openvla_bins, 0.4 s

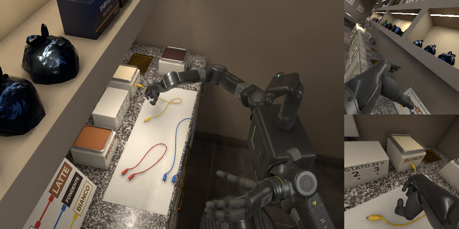R -123 -67 1587, -30 82 49, -48 -58 66, 12, tips 17 28 106, 17 66 107, 6 44 74, -10 41 65, -21 38 59. L 110 187 734, -94 -14 30, 33 -50 80, 96, tips 15 12 123, 21 -106 124, 4 -106 125, -13 -107 122, -28 -104 102. Base. Camera 2046, 4 -70 -71

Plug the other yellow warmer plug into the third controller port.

136 177 110 146 86 92 31 128 128 128 128 128 128 128 128 128 128 127 128 128 128 128 128 128 128 128 128 128 255 128 128 128 128 128 128 128 128 128 128 128 128 128 128 128 128 128 128
